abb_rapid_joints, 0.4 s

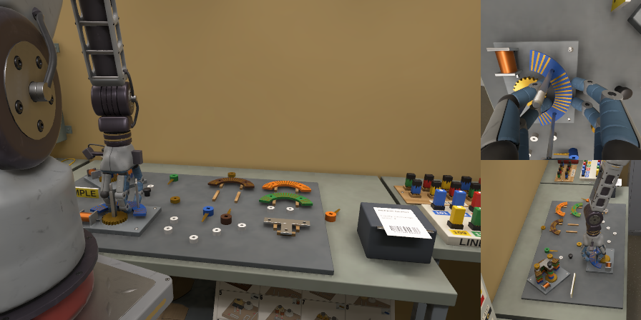R joints -30 43 119 0 18 15, 643 232 41, -1 0 -100, 97 26 -1, 32, tips 18 -24 147, 18 24 146, -18 24 146, -18 -23 146. Torso joints 498. Base. Camera 84 -312 388, 87 38 -31, 40 -92 1
MoveAbsJ [-29.6,43.4,119.0,0.1,18.0,14.6], vmax, fine, tool0;
g_MoveTo 31.9;
Set_thumb [18.1,-23.8,146.5];
Set_index [18.4,24.1,146.4];
Set_middle [-18.4,24.0,146.4];
Set_ring [-18.4,-23.3,146.0];
Set_torso [498.3];
Set_base [0.0,0.0,0.0];

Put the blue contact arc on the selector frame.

MoveAbsJ [-29.6,39.2,119.6,0.1,21.6,14.6], vmax, fine, tool0;
g_MoveTo 27.2;
Set_thumb [18.1,-21.0,146.0];
Set_index [18.4,19.8,145.4];
Set_middle [-18.4,20.1,145.4];
Set_ring [-18.4,-21.1,145.7];
Set_base [0.0,0.1,0.0];
